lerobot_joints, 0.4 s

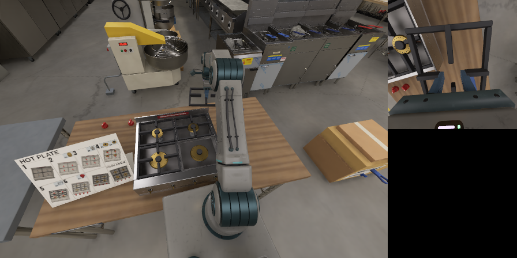R joints 12 53 3 62 -3 65 -85, 709 -128 254, 0 0 -100, 97 -26 0, 39. Torso joints 603. Base. Head -14 52. Camera 0 131 848, 60 -15 -79, -24 -97 0
{"j1.pos": 12.4, "j2.pos": 53.1, "j3.pos": 2.7, "j4.pos": 61.8, "j5.pos": -2.6, "j6.pos": 65.3, "j7.pos": -84.7, "grip.pos": 36, "t1.pos": 603.1, "forward.pos": 0.0, "left.pos": 0.0, "turn_left.pos": 0.0, "pan.pos": -14.0, "tilt.pos": 51.7}

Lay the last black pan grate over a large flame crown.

{"j1.pos": 12.2, "j2.pos": 52.2, "j3.pos": 2.8, "j4.pos": 62.5, "j5.pos": -2.5, "j6.pos": 65.3, "j7.pos": -84.5, "grip.pos": 49, "t1.pos": 603.5, "forward.pos": -89.1, "left.pos": -5.9, "turn_left.pos": 7.8, "pan.pos": -14.1, "tilt.pos": 51.7}
